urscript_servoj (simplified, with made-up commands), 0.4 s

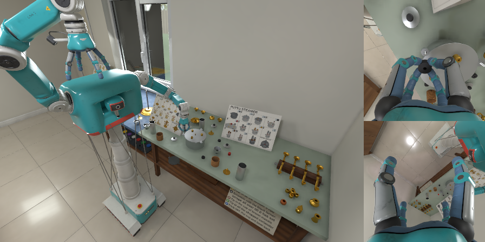R joints 150 55 -107 68 143 -115 -46, 365 -210 786, 0 0 -100, 0 100 0, 126, tips 0 -73 123, 72 0 123, 0 72 123, -72 0 123. L joints 5 54 -19 112 -128 93 149, 332 407 149, 0 1 -100, -48 87 1, 19, tips 0 17 122, 16 0 123, 0 -15 123, -17 0 122. Torso joints 600. Base. Camera 1002 -485 970, -51 66 -55, 79 61 0
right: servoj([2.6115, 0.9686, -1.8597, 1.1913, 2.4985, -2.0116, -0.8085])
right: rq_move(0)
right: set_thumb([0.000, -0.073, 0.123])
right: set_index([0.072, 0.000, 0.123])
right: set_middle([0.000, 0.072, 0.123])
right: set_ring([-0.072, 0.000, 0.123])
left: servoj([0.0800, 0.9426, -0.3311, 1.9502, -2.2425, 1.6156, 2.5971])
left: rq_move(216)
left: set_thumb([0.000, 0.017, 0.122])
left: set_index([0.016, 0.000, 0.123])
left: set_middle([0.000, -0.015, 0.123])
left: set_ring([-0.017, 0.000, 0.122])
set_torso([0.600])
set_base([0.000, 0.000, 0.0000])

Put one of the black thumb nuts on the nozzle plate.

left: servoj([0.0464, 0.9383, -0.3391, 1.9368, -2.2660, 1.5738, 2.5809])
left: rq_move(246)
left: set_thumb([0.000, 0.004, 0.115])
left: set_index([-0.007, 0.000, 0.110])
left: set_middle([0.000, 0.007, 0.110])
left: set_ring([0.005, 0.000, 0.110])
set_base([0.000, 0.000, 0.0002])
